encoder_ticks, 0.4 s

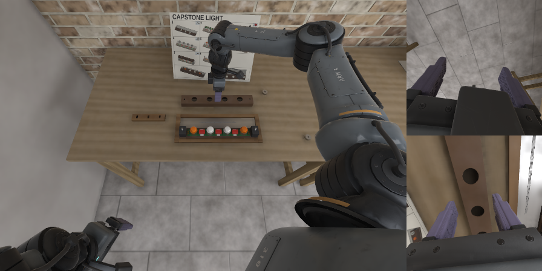R joints 86 63 -104 72 -73 4 61, 492 -533 911, -1 -1 -100, -62 79 0, 61. L joints 140 21 -132 134 -45 21 -155, 340 121 1077, 0 0 -100, 20 -98 0, 94. Torso joints 456. Base. Head -52 63. Camera 199 -50 1569, 28 -36 -89, -79 -62 0
3031,2764,862,2862,1214,2088,2744,61,3644,2288,545,3575,1538,2289,288,94,456,0,0,2048,1457,2765

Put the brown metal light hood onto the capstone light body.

3010,2764,862,2858,1239,2089,2740,62,3644,2288,545,3576,1538,2289,288,94,455,0,0,2048,1459,2765
